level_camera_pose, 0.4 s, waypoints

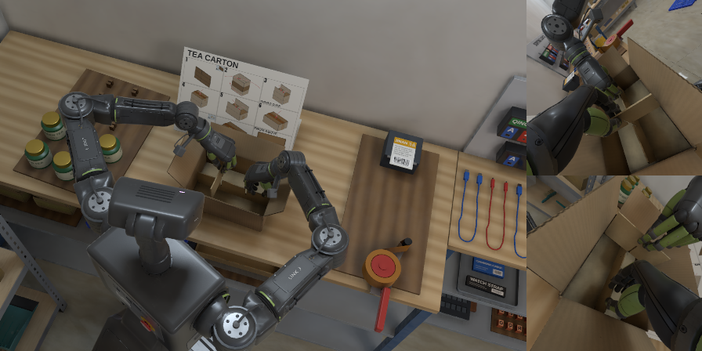R 89 1492 846, 11 99 -4, -92 12 38, 18, tips 15 30 124, 21 63 126, 4 63 125, -12 64 121, -28 66 109. L -28 1429 892, 4 100 1, -94 4 33, 0, tips 15 -40 124, 24 -53 125, 6 -53 125, -10 -42 57, -22 -42 52. Base. Camera 1582, 6 85 52, 100 -7 0
R522873462511599496408512538018t500500500i500500500m500500500r500500500l500500500 L493857473504600501406504533000t500500500i500500500m500500500r500500500l500500500 B500500500

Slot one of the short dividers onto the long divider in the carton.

R522872462511599495408512538007t501508498i500496499m500499500l500501500 L493862473t501488496i499506498m500506497r500501500
